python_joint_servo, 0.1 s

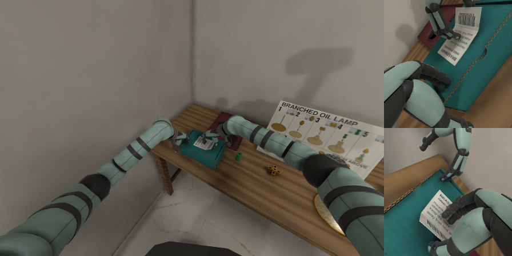R joints 68 33 -62 67 102 -55 -12, 585 -35 94, 3 5 -100, 43 90 6, 39, tips 13 11 104, 18 63 105, 3 63 105. L joints 46 28 -30 89 67 -88 31, 556 107 91, -4 4 -100, -82 58 5, 66, tips 13 0 104, 18 -79 106, 3 -78 105. Torso joints 277. Base. Head 5 37. Camera 126 8 612, 74 8 -67, 9 -100 -1
right.servo_j([1.193, 0.568, -1.088, 1.170, 1.784, -0.963, -0.215])
right.gripper.move(0.039)
right.move_thumb(0.013, 0.011, 0.104)
right.move_index(0.018, 0.063, 0.105)
right.move_middle(0.003, 0.063, 0.105)
left.servo_j([0.794, 0.486, -0.531, 1.545, 1.170, -1.530, 0.548])
left.gripper.move(0.066)
left.move_thumb(0.013, 0.000, 0.104)
left.move_index(0.018, -0.079, 0.106)
left.move_middle(0.003, -0.078, 0.105)
torso.move(0.277)
base.move(0.000, 0.000, 0.000)
head.move(0.094, 0.637)

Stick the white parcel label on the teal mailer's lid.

right.servo_j([1.278, 0.499, -1.146, 1.051, 1.816, -1.096, -0.150])
right.gripper.move(0.035)
right.move_thumb(0.013, 0.015, 0.104)
left.servo_j([0.797, 0.482, -0.535, 1.529, 1.173, -1.533, 0.546])
left.gripper.move(0.068)
left.move_index(0.018, -0.079, 0.105)
left.move_middle(0.003, -0.083, 0.106)
head.move(0.096, 0.638)
